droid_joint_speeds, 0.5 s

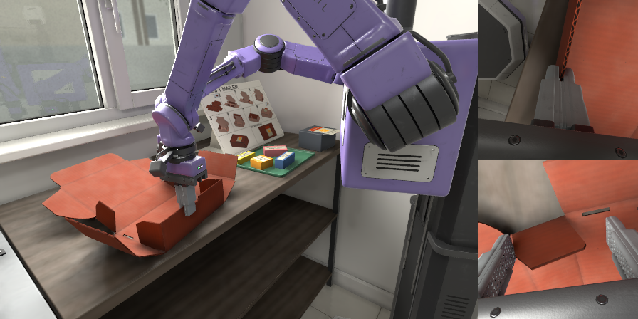R joints 108 3 54 69 -43 -76 2, 579 -6 58, 10 -2 -99, -96 26 -10, 94. L joints 146 -3 12 113 3 -39 -72, 452 166 62, -1 1 -100, 98 -18 -1, 2. Torso joints 717. Base. Camera 155 660 382, 30 -89 -35, -95 -31 -4

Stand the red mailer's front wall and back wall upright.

[0.13, 0.09, 0.08, 0.30, 0.13, -0.09, 0.06, 0.17, -0.01, 0.00, 0.00, -0.01, 0.00, 0.00, 0.00, 1.00, 0.001, 0.000, 0.000, 0.000]
